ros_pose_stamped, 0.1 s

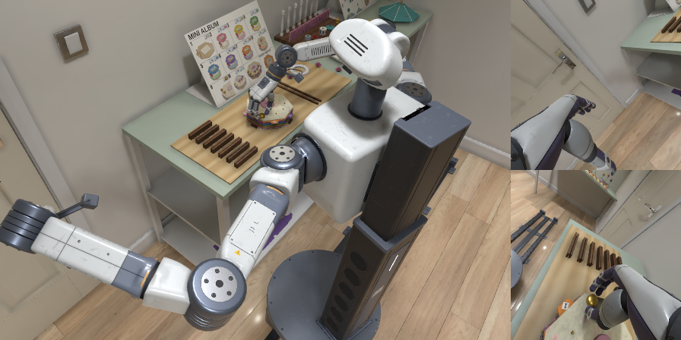R 500 -42 69, 0 0 -100, 4 100 0, 27, tips 15 26 124, 24 68 126, 6 68 125, -10 40 66, -21 39 59. L 229 703 223, 0 0 -100, -100 0 0, 96, tips 15 12 123, 21 -106 124, 4 -106 125, -13 -107 122, -28 -104 102. Base. Camera -374 631 925, 55 -41 -72, -58 -81 1
right_pose: {position: {x: 0.5004, y: -0.0422, z: 0.0695}, orientation: {x: -0.018, y: -1.000, z: 0.002, w: 0.001}}
right_gripper: {position: 0.0268}
right_thumb: {thumb_x: 0.0150, thumb_y: 0.0259, thumb_z: 0.1239}
right_index: {index_x: 0.0238, index_y: 0.0677, index_z: 0.1257}
right_middle: {middle_x: 0.0065, middle_y: 0.0677, middle_z: 0.1252}
right_ring: {ring_x: -0.0096, ring_y: 0.0400, ring_z: 0.0656}
right_little: {little_x: -0.0213, little_y: 0.0394, little_z: 0.0595}
left_pose: {position: {x: 0.2286, y: 0.7028, z: 0.2235}, orientation: {x: 0.707, y: -0.707, z: 0.000, w: 0.000}}
left_gripper: {position: 0.0960}
left_thumb: {thumb_x: 0.0150, thumb_y: 0.0120, thumb_z: 0.1231}
left_index: {index_x: 0.0211, index_y: -0.1056, index_z: 0.1242}
left_middle: {middle_x: 0.0040, middle_y: -0.1062, middle_z: 0.1253}
left_ring: {ring_x: -0.0126, ring_y: -0.1069, ring_z: 0.1215}
left_little: {little_x: -0.0282, little_y: -0.1044, little_z: 0.1022}
base: {forward: 0.0000, left: 0.0000, turn_left: 0.000}

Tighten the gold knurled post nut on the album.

right_pose: {position: {x: 0.5010, y: -0.0425, z: 0.0691}, orientation: {x: 0.224, y: -0.975, z: 0.002, w: 0.000}}
right_gripper: {position: 0.0266}
right_thumb: {thumb_x: 0.0144, thumb_y: 0.0260, thumb_z: 0.1239}
right_middle: {middle_x: 0.0065, middle_y: 0.0678, middle_z: 0.1252}
right_ring: {ring_x: -0.0096, ring_y: 0.0400, ring_z: 0.0655}
right_little: {little_x: -0.0214, little_y: 0.0395, little_z: 0.0596}
left_pose: {position: {x: 0.2287, y: 0.7029, z: 0.2231}, orientation: {x: 0.707, y: -0.707, z: 0.000, w: 0.000}}
